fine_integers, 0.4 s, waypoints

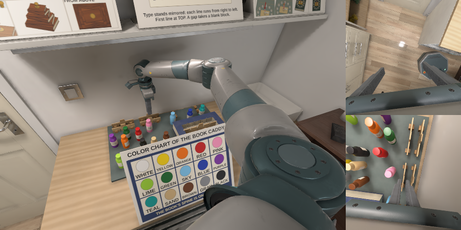R 689 -443 114, 0 0 -100, 91 -42 0, 14. L 436 546 332, 0 0 -100, 0 -100 0, 128. Base. Head -45 42. Camera 114 -58 696, 52 -53 -67, -71 -71 0
68941,-44303,11380,-26445,-16932,56,1414,43567,54590,33197,31403,-5,-26,12800,0,0,0,-7859,7315

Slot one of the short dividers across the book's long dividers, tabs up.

69085,-44358,3017,-26573,-16851,-88,1414,43578,54575,33202,31408,-5,-33,12800,10,14,2,-7849,7315
